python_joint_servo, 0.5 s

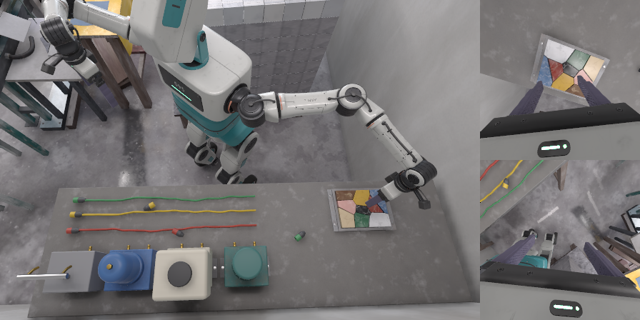R joints 125 53 -85 115 -55 109 -111, 330 -220 325, 0 0 -100, 0 -100 0, 128. L joints 77 138 -93 63 104 -84 -5, -103 761 120, 0 1 -100, 94 -33 0, 89. Torso joints 381. Camera 468 536 1120, -31 -25 -92, -66 75 2
right.servo_j([2.187, 0.920, -1.491, 2.007, -0.965, 1.905, -1.935])
right.gripper.move(0.128)
left.servo_j([1.338, 2.403, -1.619, 1.108, 1.813, -1.458, -0.080])
left.gripper.move(0.089)
torso.move(0.381)

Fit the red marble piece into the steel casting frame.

right.servo_j([2.187, 0.921, -1.490, 2.007, -0.964, 1.904, -1.935])
left.servo_j([1.289, 2.440, -1.547, 1.147, 1.834, -1.513, -0.066])
left.gripper.move(0.128)
